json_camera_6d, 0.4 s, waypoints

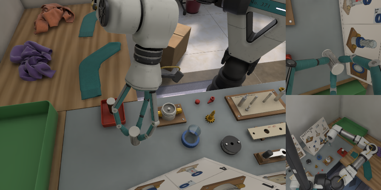R -20 100 491, -14 87 48, -34 41 -85, 25, tips 0 -17 198, 17 10 199, -18 10 199. Camera 593, -1 -61 -80
{"arm": {"position": [-0.020, 0.100, 0.491], "rotation": [0.930, 0.283, -0.236, -0.340, 0.412, -0.846], "gripper": 0.025, "thumb": [0.000, -0.017, 0.198], "index": [0.017, 0.010, 0.199], "middle": [-0.018, 0.010, 0.199]}}

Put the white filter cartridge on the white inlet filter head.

{"arm": {"position": [0.081, -0.004, 0.559], "rotation": [0.999, -0.039, 0.007, 0.024, 0.467, -0.884], "gripper": 0.010, "thumb": [0.000, -0.010, 0.196], "index": [0.000, 0.004, 0.194], "middle": [-0.001, 0.003, 0.194]}}
